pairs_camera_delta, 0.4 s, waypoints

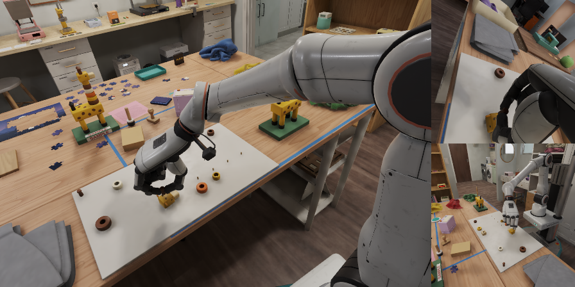R -145 135 688, 0 78 63, -99 10 -13, 0, tips 25 51 154, 26 78 157, 9 64 89, -15 61 79, -31 60 72. Base. Camera 586, -7 -78 -63

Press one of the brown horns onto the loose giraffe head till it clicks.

position x=+6 y=+3 z=+2 rotation rx=-0.5 ry=+0.4 rz=-0.9 grip=+1 thumb thumb_x=+1 thumb_y=+6 thumb_z=-3 index index_x=+1 index_y=-5 index_z=-3 middle middle_x=+0 middle_y=-1 middle_z=+1 ring ring_x=+0 ring_y=+0 ring_z=+0 little little_x=+1 little_y=+0 little_z=+0 | base forward=+0 left=+0 turn_left=+0.0
